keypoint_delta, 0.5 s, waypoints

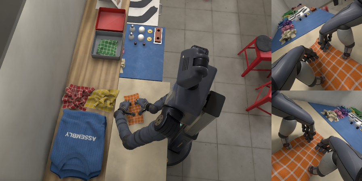R 45 1758 604, -23 97 -6, -48 -6 88, 55, tips 15 12 125, 21 82 126, 4 82 125, -13 83 121, -28 85 109. L -28 1758 591, 23 97 3, -13 6 -99, 56, tips 15 -11 124, 21 -82 125, 4 -82 125, -13 -83 122, -27 -84 109. Base. Camera 1784, 1 92 39, 100 -1 0

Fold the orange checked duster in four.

R500511501502500494497500502t500500500i500501500m500500500r500501500l500500500 L500511499500501496500500505t500500500i500500500m500500500r500500500l500500500 B500500500
